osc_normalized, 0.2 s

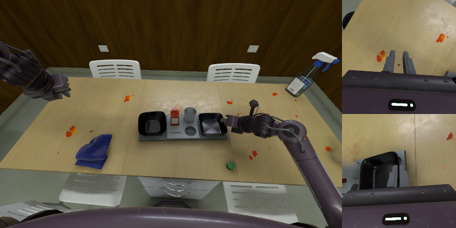R 543 -239 43, 61 34 -71, 7 -92 -38, 3. L 511 443 220, 45 22 -86, 42 -91 -1, 17. Base. Camera 130 4 612, 61 3 -79, 4 -100 0

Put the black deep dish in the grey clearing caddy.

[0.000, 0.000, 0.000, 0.000, 0.000, 0.000, 0.70, 0.000, 0.000, 0.000, 0.000, 0.000, 0.000, 0.69, 0.000, 0.000, 0.000]
